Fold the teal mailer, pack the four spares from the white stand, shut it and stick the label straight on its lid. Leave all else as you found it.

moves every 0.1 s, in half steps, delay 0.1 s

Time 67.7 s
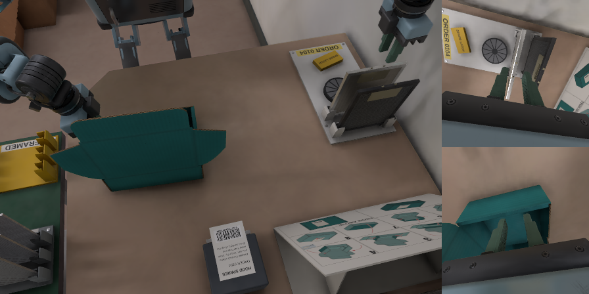C560 R426674360525597503484501599030e341625388 L598641394506600501522500402026e578607465

L494556500498500507500
L498552501
L500532500500500500500
hold
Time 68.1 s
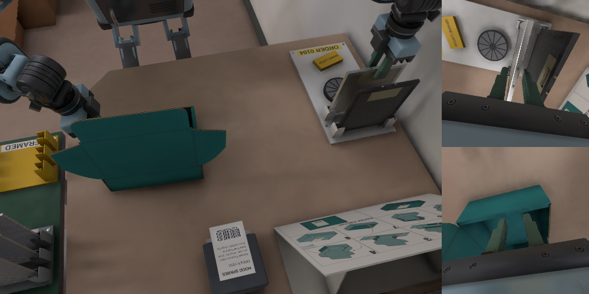C560 R426674360525597503484501599030e341625388 L597653394499600500522500402026e579613467

hold
hold
hold
hold
L501500502
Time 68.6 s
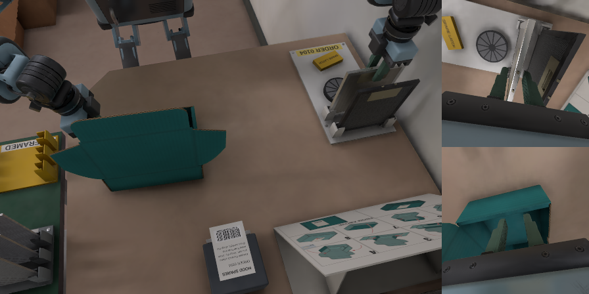C560 R426674360525597503484501599030e341625388 L597654394500600500522500402026e579613467

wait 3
R500500500500500500540 L500500500500500500497
hold
L500500500500500500497
hold
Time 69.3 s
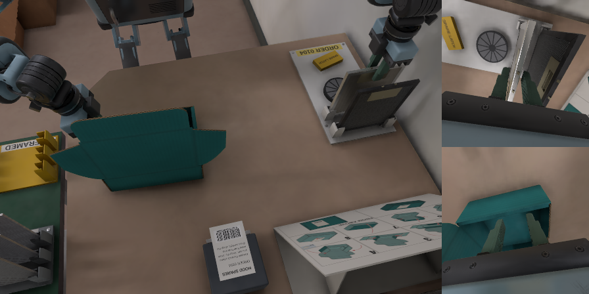C560 R426674360525597503484501599046e341625388 L597654394500600500522500402023e579613467

L500500500500500500497
hold
L500500500500500500497
hold
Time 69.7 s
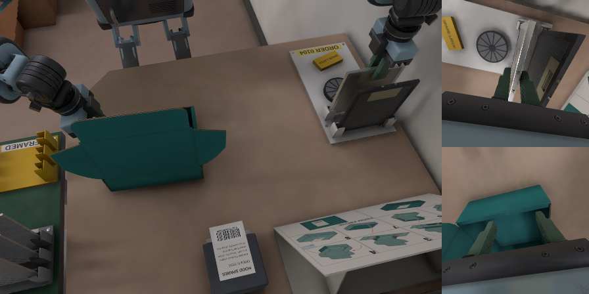C560 R426674360525597503484501599070e341625388 L597654394500600500522500402018e579613467

L500500500500500500497
hold
L500500500500500500497
hold
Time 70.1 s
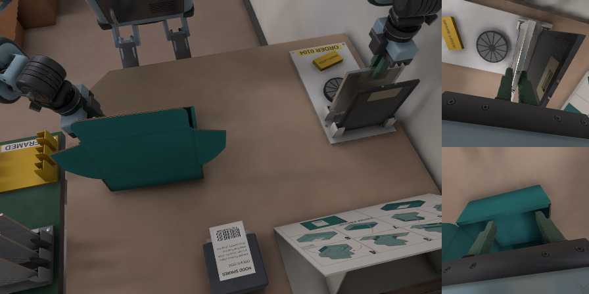C560 R426674360525597503484501599070e341625388 L597654394500600500522500402012e579613467

L500500500500500500497
hold
L500482500
R500502497 L500448500e495478494
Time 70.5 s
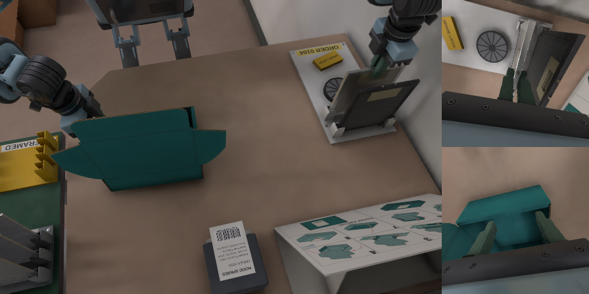C560 R426674360525597503484501599070e341625388 L597654394500600500522500402008e579613467

R500502494502498499500 L493424498500498500500e491464489
R500502494 L482418494500494500500
R502508496 L460436490503484503500
R502514496 L430462481502472506500
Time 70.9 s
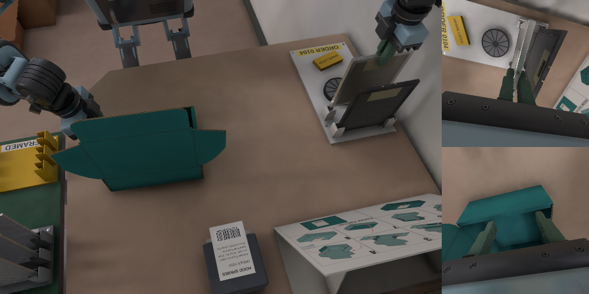C560 R426675359526597504484500599070e342626388 L595641393500600500524500403008e577607465

R500524500 L412488475504464507500
R500524500 L407494475504462507500
R500518500 L405494476505462509500
L405492476504462510500e489494478
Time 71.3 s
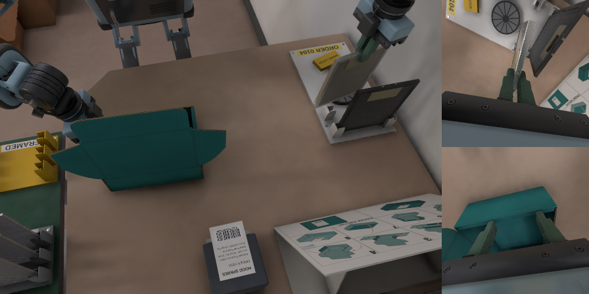C560 R426678359526596504484500599070e342627388 L578636389494600502546504411008e575606460

L407494472502462509500e487488479
L407494472504462507500
L408494474505462509500
L407492472504462510500
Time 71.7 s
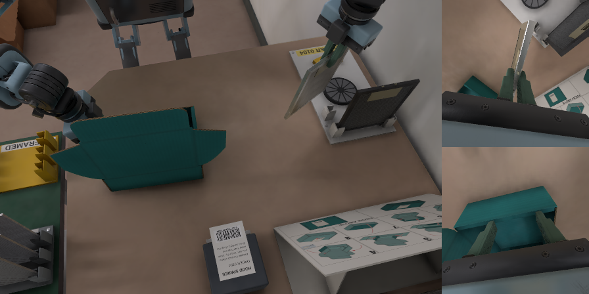C560 R427678359526596504483500599070e342627388 L558634383488599502569510428008e572604455

L407494472502462509500
L407494472504462507500e477488467
L407494472505462509500e475488468
L405492473504462510500e474488467
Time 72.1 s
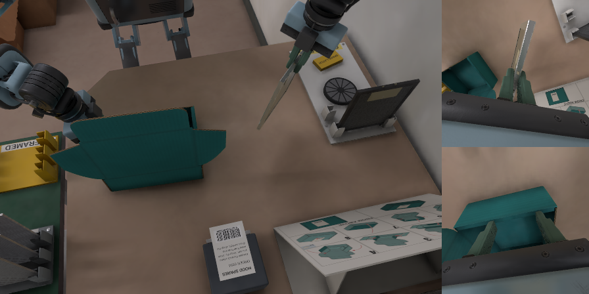C560 R427678359526596504483500599070e342627388 L538632377481598500585516450008e568603448

L405496473504462510500e473494465
L403498470505464512500e469492464
L399502472507464515500e466498461
L396504471507466518500e467500465
